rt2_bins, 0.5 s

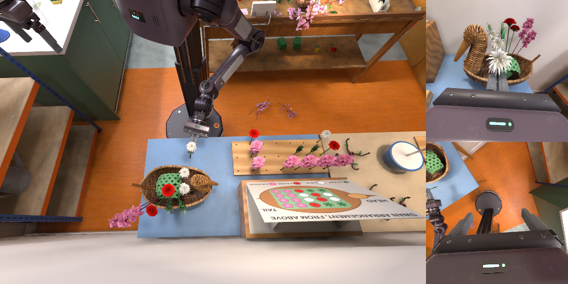R 401 -191 536, 0 -1 -100, 0 -100 1, 110. L 438 281 164, 95 11 -31, 16 -98 14, 2. Base. Camera 659 493 960, -34 -16 -92, -39 92 -2

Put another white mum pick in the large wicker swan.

0 128 128 128 128 128 128 0 207 93 155 154 178 158 255 128 128 128
